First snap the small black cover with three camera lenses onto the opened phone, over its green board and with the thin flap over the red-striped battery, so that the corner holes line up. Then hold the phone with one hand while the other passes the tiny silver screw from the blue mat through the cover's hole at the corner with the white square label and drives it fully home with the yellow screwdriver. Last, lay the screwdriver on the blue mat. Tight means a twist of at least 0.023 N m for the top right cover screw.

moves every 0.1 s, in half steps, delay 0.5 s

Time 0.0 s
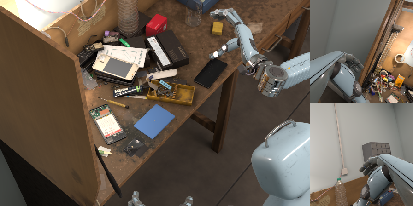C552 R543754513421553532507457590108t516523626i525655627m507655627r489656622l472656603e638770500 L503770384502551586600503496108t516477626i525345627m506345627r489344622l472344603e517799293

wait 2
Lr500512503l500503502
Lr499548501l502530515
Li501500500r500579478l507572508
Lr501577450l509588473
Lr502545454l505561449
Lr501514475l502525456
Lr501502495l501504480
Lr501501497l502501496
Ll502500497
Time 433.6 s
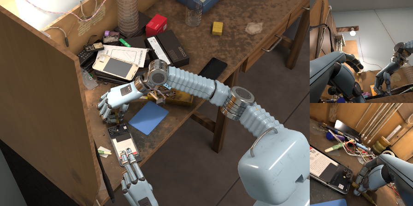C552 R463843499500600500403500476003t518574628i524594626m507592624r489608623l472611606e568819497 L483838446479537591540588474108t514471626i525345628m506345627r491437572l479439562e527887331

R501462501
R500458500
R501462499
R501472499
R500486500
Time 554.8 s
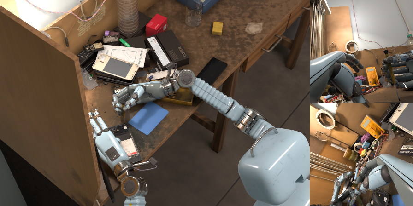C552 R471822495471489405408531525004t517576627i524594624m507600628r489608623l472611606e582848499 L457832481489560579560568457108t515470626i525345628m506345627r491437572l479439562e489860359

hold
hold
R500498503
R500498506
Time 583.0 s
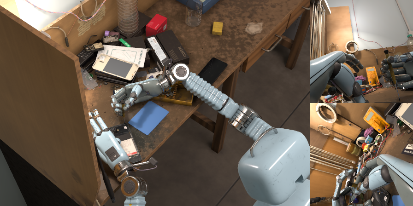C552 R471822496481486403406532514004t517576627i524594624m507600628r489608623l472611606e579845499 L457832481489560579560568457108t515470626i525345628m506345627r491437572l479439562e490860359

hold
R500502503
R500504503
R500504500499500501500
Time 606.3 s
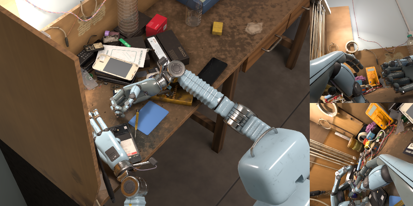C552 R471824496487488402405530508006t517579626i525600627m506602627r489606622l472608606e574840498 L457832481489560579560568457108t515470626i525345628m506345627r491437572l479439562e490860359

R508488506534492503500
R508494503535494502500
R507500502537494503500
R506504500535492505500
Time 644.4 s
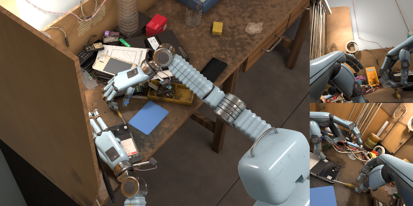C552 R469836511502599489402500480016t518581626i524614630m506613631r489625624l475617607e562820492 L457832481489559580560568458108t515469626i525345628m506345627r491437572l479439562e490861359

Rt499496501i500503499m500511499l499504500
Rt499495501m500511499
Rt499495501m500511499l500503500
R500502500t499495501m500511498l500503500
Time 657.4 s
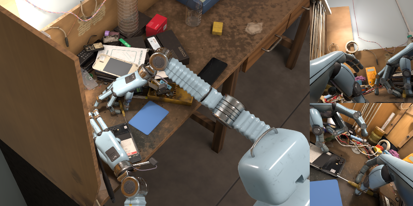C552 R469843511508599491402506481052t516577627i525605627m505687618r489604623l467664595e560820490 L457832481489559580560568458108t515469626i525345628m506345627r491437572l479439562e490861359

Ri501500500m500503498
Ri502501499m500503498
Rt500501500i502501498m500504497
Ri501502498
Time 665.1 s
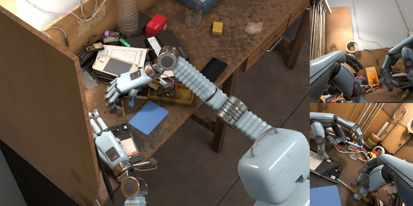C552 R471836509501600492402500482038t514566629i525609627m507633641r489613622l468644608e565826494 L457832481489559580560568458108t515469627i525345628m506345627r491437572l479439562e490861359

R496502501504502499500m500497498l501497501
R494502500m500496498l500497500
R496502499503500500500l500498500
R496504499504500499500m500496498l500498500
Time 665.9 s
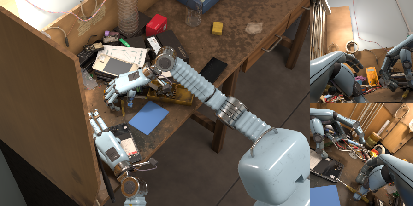C552 R470837509502600495401502483033t514566629i525609627m507621637r489613622l469637609e564825493 L457832481489559580560568458108t515469627i525345628m506345627r491437572l479439562e490861359

R499502499501500499500m499497498l501497500
R500502500m499497498l501497500
Rm500497498l500497500
Rm500497498l500497500
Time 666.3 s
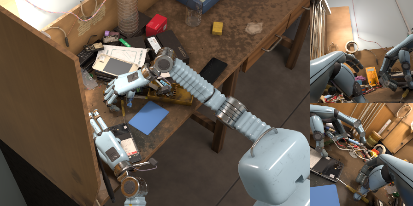C552 R469837509503600497401503483031t514566629i525609627m507617634r489613622l469634609e563825493 L457832481489559580560568458107t515469627i525345628m506345627r491437572l479439562e490861359

Rm500497497l500497500
Rl501497500
Rm500498497l501497500
R500502500l501497500
R500506500m500499499l500497499
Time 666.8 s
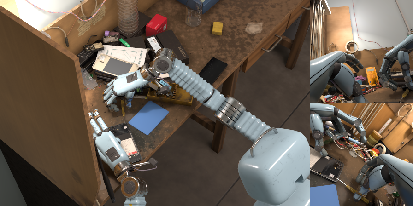C552 R469838509504600498401503484030t514565629i525609627m507613631r489613622l470629609e563825492 L457832481489559580560568458107t515469627i525345628m506345627r491437572l479439562e490861359

R500508500
R500508500l500498499
R500508500l501497499
R501508499l501497499
R501508499l501497499
R500506500l500497499
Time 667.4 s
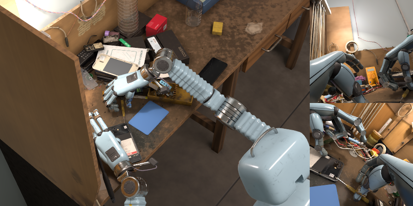C552 R469838510504600498401503484028t514565629i525609627m507609627r489613622l471624609e563825492 L457832481489559580560568458107t515469627i525345628m506345627r491437572l479439562e490861359

R500506500l500497499
R500504500l500497499
R500502500
R500502500
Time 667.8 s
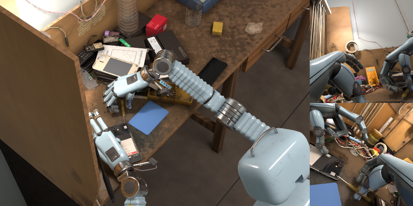C552 R469840509504600498401503484028t514565629i525609627m507609627r489613622l472620608e563827492 L457832481489559580560568458107t515469627i525345628m506345627r491437572l479439562e490861359

Rt500501500
R500502500
hold
Rt500501500
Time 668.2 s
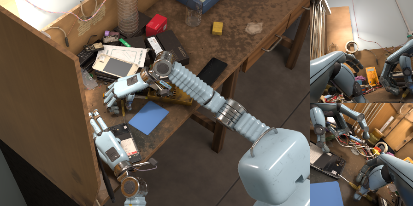C552 R469842509504600498401503484028t514565629i525609627m507609627r489613622l472617606e564828492 L457832481489559580560568458107t515469627i525345628m506345627r491437572l479439562e490861359

hold
hold
Rt501506499i500496500m500496500
hold
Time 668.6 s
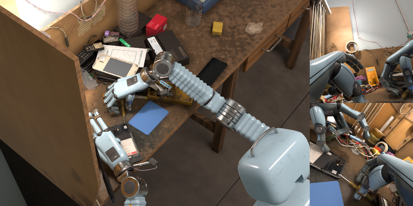C552 R469842509504600498401503484027t514566629i525609627m507609627r489613622l472616606e564828492 L457832481489559580560568458107t515469627i525345628m506345627r491437572l479439562e490861359

Rm500496500
Rt500503499
hold
Rt500502499
Rt501504499
Rt501505499
hold
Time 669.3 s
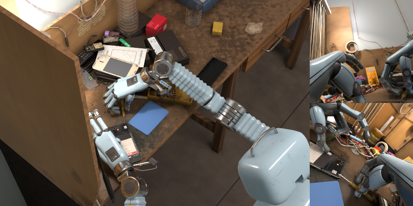C552 R469842509504600498401503484016t515572628i525605627m506605627r489613622l472616606e564828492 L457832481489559580560568458107t515469627i525345628m506345627r491437572l479439562e490861359

hold
hold
R500502500
hold
hold
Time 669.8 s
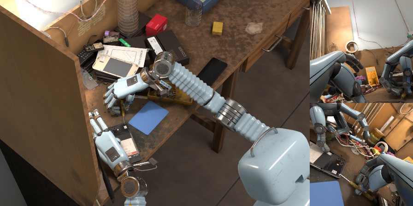C552 R469842509504600498401503484011t516577626i525605627m506604627r489613622l472616606e564828492 L457832481489559580560568458107t515469627i525345628m506345627r491437572l479439562e490861359

R501502499t500501500
hold
R500502500
hold
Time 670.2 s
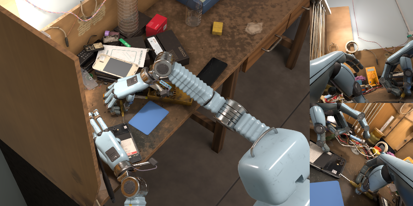C552 R469842510504600498401503484010t516578626i525605627m506604627r489613622l472616606e564828492 L457832481489559580560568458107t515469627i525345628m506345627r491437572l479439562e490861359

hold
hold
hold
hold
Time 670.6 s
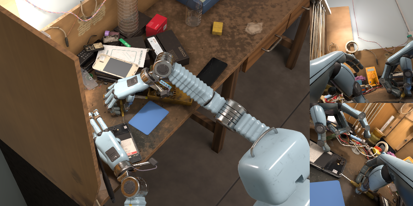C552 R469843509504600498401503484009t516579626i525605627m506604627r489613622l472616606e564829492 L457832481489559580560568458107t515469627i525345628m506345627r491437572l479439562e490861359

Ri500497500m500497500
hold
hold
hold
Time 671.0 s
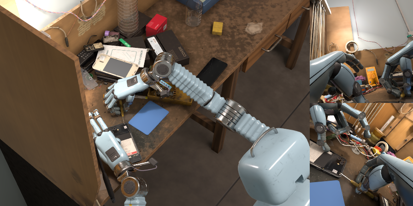C552 R469843509504600498401503484009t516579626i525605627m506604627r489613622l472616606e564829492 L457832480489559580560568458107t515469627i525345628m506345627r491437572l479439562e490861359

hold
hold
hold
hold
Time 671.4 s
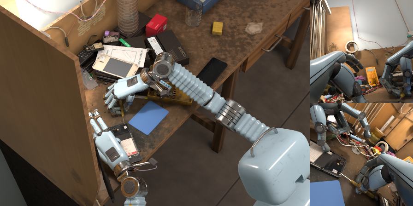C552 R469843509504600498401503484006t516579626i525602627m506602627r489613622l472616606e564829492 L457832480489559580560568458107t515469627i525345628m506345627r491437572l479439562e490861359

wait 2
R500498500
R500496500
R500496500
R500496500
R500496500
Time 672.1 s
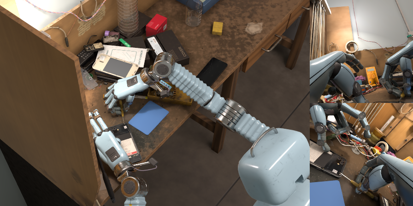C552 R469843509504600498401503484006t516579626i525602627m506602627r489613622l472616606e564829492 L457832480489559580560568458107t515469627i525345628m506345627r491437572l479439562e490861359

R500494500
hold
R501496496
R502498493
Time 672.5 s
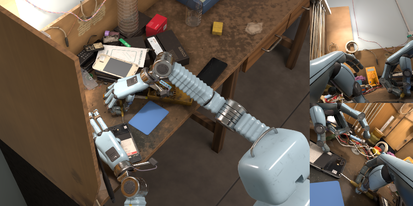C552 R469842509504600498401503484006t516579626i525602627m506602627r489613622l472616606e564828492 L457832480489559580560568458107t515469627i525345628m506345627r491437572l479439562e490861359

R502498490
R500500486
R500500483
R502500484
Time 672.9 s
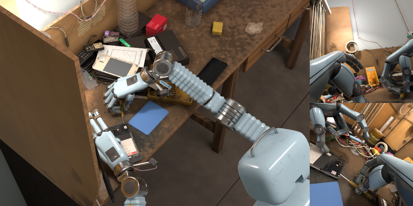C552 R469841509504600498401503484006t516579626i525602627m506602627r489613622l472616606e563828492 L457832480489559580560568458107t515469627i525345628m506345627r491437572l479439562e490861359

R502500484
R500500483
R500500483
R500500486
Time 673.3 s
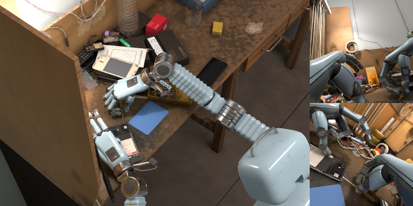C552 R469841507504600498401503484006t516579626i525602627m506602627r489613622l472616606e564829492 L457832480489559580560568458107t515469627i525345628m506345627r491437572l479439562e490861359

R500500489
R502500493
R500500497
hold
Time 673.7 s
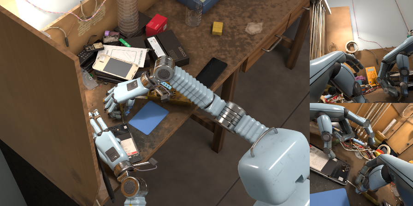C552 R469841503504600498401503484006t516579626i525602627m506602627r489613622l472616606e564831492 L457832480489559580560568457107t515469627i525345628m506345627r491437572l479439562e490861359

hold
hold
Rt500499500i500504500m500504500
hold
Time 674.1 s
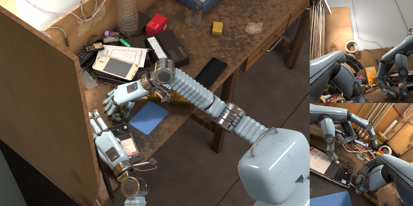C552 R469841501504600498401503484006t516579626i525602627m506602627r489613622l472616606e564833492 L457832480489559580560568458107t515469627i525345628m506345627r491437572l479439562e490861359

Rm500504500
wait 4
Rt500499500
hold
hold
R500500503
R500500508
R500500514
R500500517
R498498518
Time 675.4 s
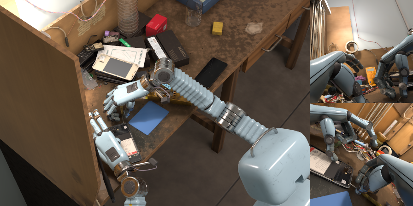C552 R469841501504600498401503484012t516578626i525606627m506606627r489613622l472616606e564832492 L457832480489559580560568458107t515469627i525345628m506345627r491437572l479439562e490861359

R498498521
R498498521
R497500520
R498502516
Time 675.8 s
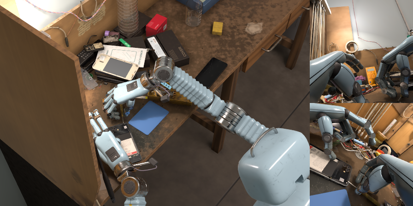C552 R469841503504600498401503484012t516577626i525606627m506606627r489613622l472616606e564832492 L457832480489559580560568458107t515469627i525345628m506345627r491437572l479439562e490861359

R500502511
R500504506
R500504503
R500506500
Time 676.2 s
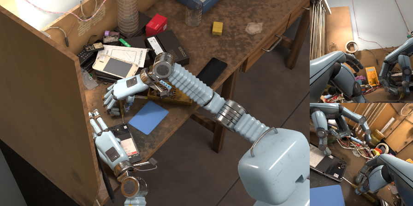C552 R469841508504600498401503484012t516577626i525606627m506606627r489613622l472616606e563829492 L457832480489559580560568458107t515469627i525345628m506345627r491437572l479439562e490861359

R500504500
R500504500
hold
R500502500
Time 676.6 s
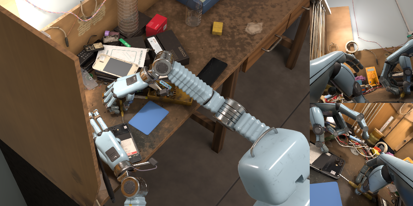C552 R468842510504600498401503484012t516577626i525606627m506606627r489613622l472616606e563827492 L457832480489559580560568458107t515469627i525345628m506345627r491437572l479439562e490861359

hold
hold
R500500500501500501500
R500500500503500506500
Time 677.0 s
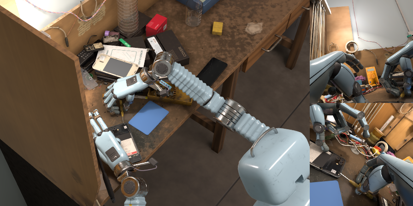C552 R468843510504600498401503484012t516577626i525606627m506606627r489613622l472616606e563828492 L457832480489559580560568458107t515469627i525345628m506345627r491437572l479439562e490861359

R500500500503500506500i500501501
R501502499501500504500
hold
hold
Rt501505499i500501500m500494500
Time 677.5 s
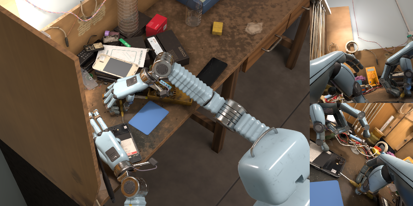C552 R468843510503600499401502484012t516577626i525606627m506606627r489613622l472616606e563828492 L457832480489559580560568458107t515469627i525345628m506345627r491437572l479439562e490861359

Rt501506498i501492499
Rm500494500
Rt501506498m500496500
Rt501506498m500495500
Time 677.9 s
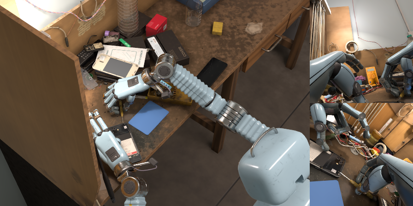C552 R468843510500600500401500484012t516577626i525606628m506606627r489613622l472616606e565831493 L457832480489559580560568457107t515469627i525345628m506345627r491437572l479439562e490861359

Rt500506498i499498500m500494500
Rm500493500
Rm499493499
Rm499493498
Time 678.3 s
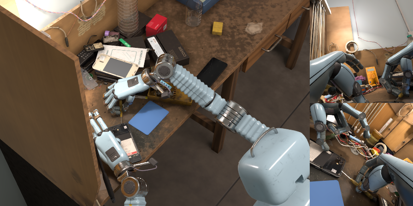C552 R468843510500600500401500484003t517581625i526601627m507601627r489613622l472616606e565831493 L457832480489559580560568457107t515469627i525345628m506345627r491437572l479439562e490861359

Rm499494497
hold
hold
hold
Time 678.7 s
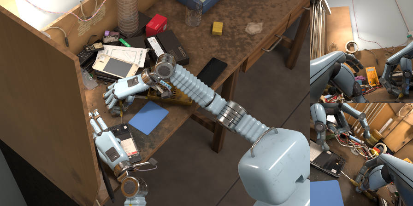C552 R468843510500600500401500484001t517582625i526601628m507599628r489613622l472616606e565831493 L457832480489559580560568458107t515469627i525345628m506345627r491437572l479439562e490861359

hold
hold
R500500497
R499500496
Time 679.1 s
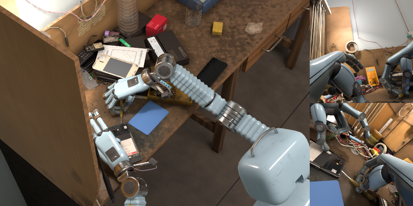C552 R468843510500600500401500484001t516582625i526601628m506598628r489613622l472616606e565831493 L457832480489559580560568458107t515469627i525345628m506345627r491437572l479439562e490861359

R499500493
R500500492
R502500490
R502500490
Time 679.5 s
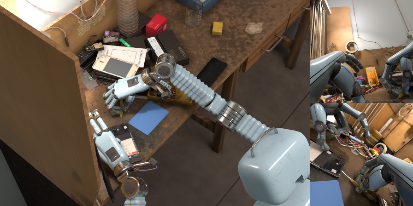C552 R468843510500600500401500484001t516582625i526601628m506598628r489613622l472616606e565831493 L457832480489559580560568458107t515469627i525345628m506345627r491437572l479439562e490861359

R502500490
R500500492
R499500493
R500500494
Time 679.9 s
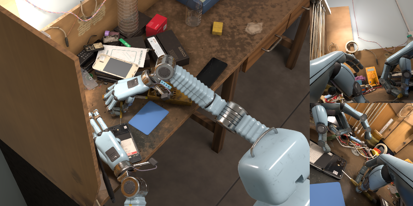C552 R468843508500600500401500484001t516582625i526601628m506598628r489613622l472616606e565832493 L457832480489559580560568457107t515469627i525345628m506345627r491437572l479439562e490861359

hold
hold
hold
Rt500494501i500507500m500506500
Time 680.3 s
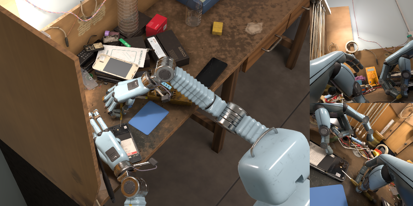C552 R468843506500600500401500484001t516582625i526601628m506598628r489613622l472616606e565833493 L457832480489559580560568457107t515469627i525345628m506345627r491437572l479439562e490861359

Rt501494501i499507500m499506499
Rt501494501i499508500m499506499
Rt501498500i500504500m499507500
Rt500501500i500501500m501505501
Rt499503500i501498500m501502501
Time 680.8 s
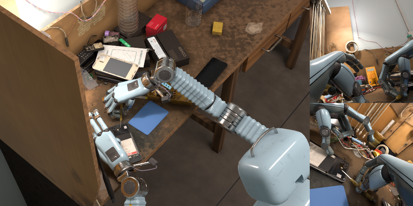C552 R468843505500600500401500484001t516582625i526601628m506598628r489613622l472616606e565834493 L457832480489559580560568457107t515469627i525345628m506345627r491437572l479439562e490861359

Ri500496500
Rt499501500i500495500
Ri500498500
Rt500498500i500501500
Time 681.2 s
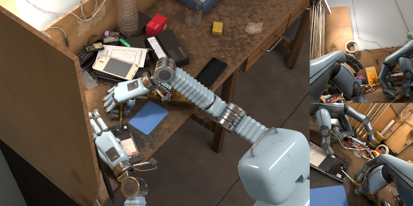C552 R468843506500600500401500484014t517576626i525609628m505605627r489613622l472616606e565834493 L457832480489559580560568457107t515469627i525345628m506345627r491437572l479439562e490861359

hold
Rt500499500
Ri500501500
R500496500t500501500
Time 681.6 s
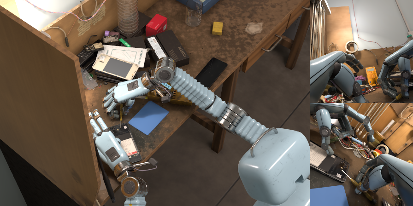C552 R468843506500600500401500484012t516578626i525606628m506607628r489613622l472616606e565834493 L457832480489559580560568457107t515469627i525345628m506345627r491437572l479439562e490861359

R500490500
R500484503500502500500t499500500
R498480507497504500500t500499500 L499504501
R497480517493508498500 L499502501
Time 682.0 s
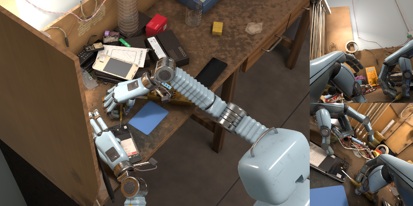C552 R468843506500600500401500484013t516577626i525606628m506607628r489613622l472616606e565834493 L457832480489559580560568457107t515469627i525345628m506345627r491437572l479439562e490861359

R495482524490510498500 L500498503
R495484524492510500500 L501492507500496500500
R497490517494508500500 L501486513500492500500
R500494508497506500500 L504486524501486501500e505506543
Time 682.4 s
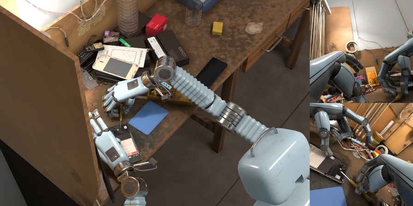C552 R468841506500600500401500484013t516577626i525607628m506607628r489613622l472616606e565832493 L457832480489559580560568457107t515469627i525345628m506345627r491437572l479439562e490861359

L507492535501480501500e513514565
L508494543500476500500e521522580
L508496543499476501500
L505500534499480501500
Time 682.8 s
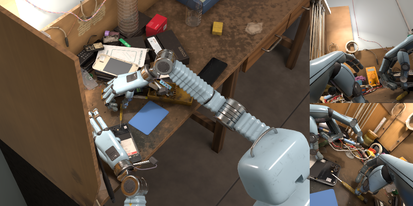C552 R467837510501600493400500491014t516576626i525607628m506607628r489613622l472616606e563827492 L457831481488560579561568458108t514471626i525345628m506345627r491437572l479439562e490860360

L504502521500486500500
L504504510
R500500500 L503504503500498500500
hold
